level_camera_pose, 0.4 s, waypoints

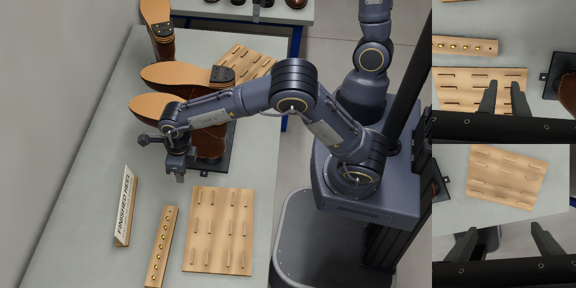R 133 897 1308, 0 100 -1, 27 1 96, 82. L -106 1028 737, 0 100 0, 15 0 99, 20. Base. Camera 1189, -1 77 63, 100 1 0
R533724577500600499527501596082 L474757434500600500515500599020 B500500500

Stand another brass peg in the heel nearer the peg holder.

L462778419499600500515500599020
